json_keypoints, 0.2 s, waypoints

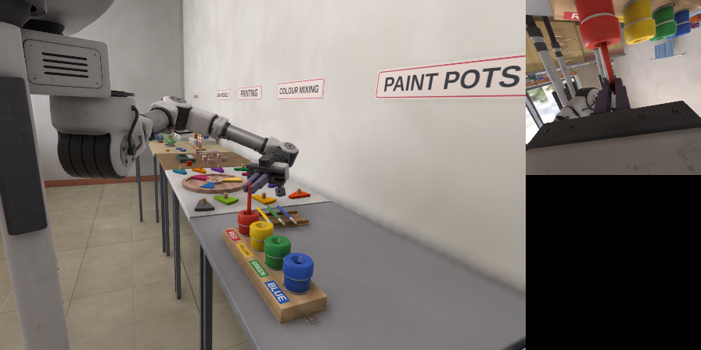R 555 -73 931, -91 -32 -26, 33 -94 0, 9. Base. Camera 97 -594 1130, 67 70 -23, 73 -68 5
{"arm": {"points": [664.5, -34.8, 961.6, 550.1, -59.2, 931.0, 559.5, -86.3, 931.0]}, "base": [0.0, 0.0, 0.000]}

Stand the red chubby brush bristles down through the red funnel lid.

{"arm": {"points": [664.3, -34.5, 958.0, 550.4, -60.1, 927.0, 559.0, -85.0, 927.0]}, "base": [-0.1, 0.1, 0.000]}
